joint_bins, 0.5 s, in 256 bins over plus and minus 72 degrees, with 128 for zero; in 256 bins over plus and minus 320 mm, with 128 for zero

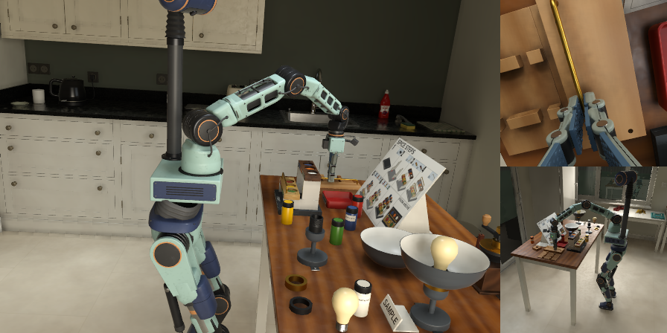R joints -27 60 18 60 -17 61 45, 557 380 58, 0 1 -100, 0 -100 -1, 4. Torso joints 410. Base. Camera 144 -1405 624, 3 96 -29, 100 -2 6

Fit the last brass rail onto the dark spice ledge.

128 125 128 128 129 131 128 0 128 128 128 128
